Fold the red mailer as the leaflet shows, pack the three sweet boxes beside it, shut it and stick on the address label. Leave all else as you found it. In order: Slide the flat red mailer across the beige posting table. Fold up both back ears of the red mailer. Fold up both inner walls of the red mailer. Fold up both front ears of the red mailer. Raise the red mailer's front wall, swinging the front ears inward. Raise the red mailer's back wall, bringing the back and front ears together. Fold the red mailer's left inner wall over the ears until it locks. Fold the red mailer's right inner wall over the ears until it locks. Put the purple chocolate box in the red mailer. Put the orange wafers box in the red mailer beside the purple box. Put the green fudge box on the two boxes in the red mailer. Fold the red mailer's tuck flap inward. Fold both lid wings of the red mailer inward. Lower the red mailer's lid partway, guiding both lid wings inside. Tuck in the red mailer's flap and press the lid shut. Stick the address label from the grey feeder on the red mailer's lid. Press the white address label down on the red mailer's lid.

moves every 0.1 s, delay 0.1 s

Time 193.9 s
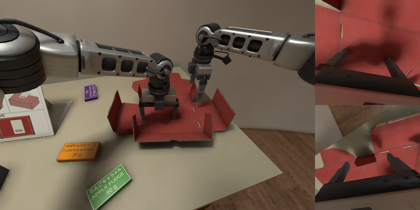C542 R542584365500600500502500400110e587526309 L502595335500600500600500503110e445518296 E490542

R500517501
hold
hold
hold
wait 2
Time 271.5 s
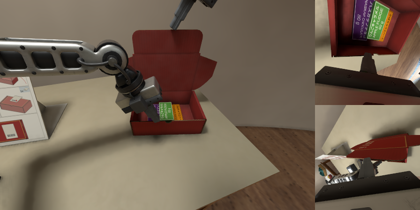C542 R511520351450586499586550503000e582505306 L500575316543590502590457503000e411518287 E490542

R500509488
R500510490
R500513489
R500517487e512504495
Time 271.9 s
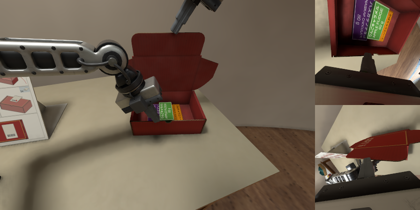C542 R511521346449586500586551503000e587506304 L500575316543590502590457503000e411518287 E490542

R500524487
R500531487
R500538491498499498500
R500533493
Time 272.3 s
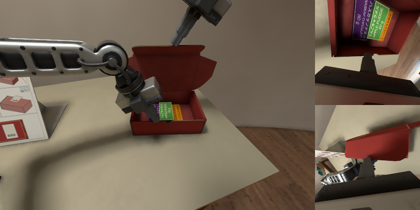C542 R511528339450586499586550503000e592509302 L500575316543590501590457503000e411518287 E490542

R500527496
R500524499
R500522504
R500522507
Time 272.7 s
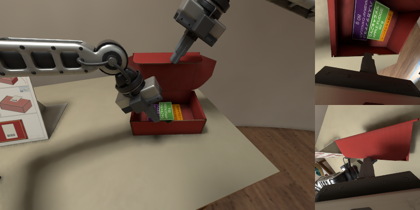C542 R511539338450586499586550503000e596514301 L500575316543590501590457503000e411518287 E490542

R499520510
R499519512
R499517514
R499513512 L500500501
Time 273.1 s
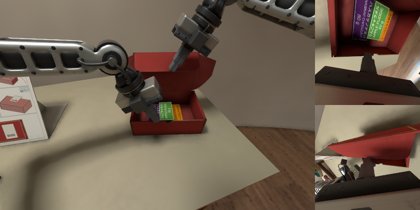C542 R511546342450586498586550503000e596517302 L500575316543590501590457503000e411518287 E490542

R500500497e502497498 L500490501
R500485481e508490492 L499477502500500500518
R501471476e507486491 L493465507500500498500
R502465481 L488458514501500495536
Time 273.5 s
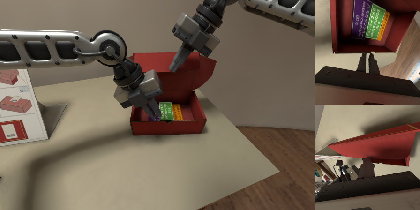C542 R511544338450587499586550503000e596516301 L500569317543590501590457503018e411516287 E490542

R512466490 L485456518500500493500
R524469496500500500529 L485455518500500493528
R533469494500500502500 L485456519500500493500e493492493
R536470491500500503540 L483458520500500493523
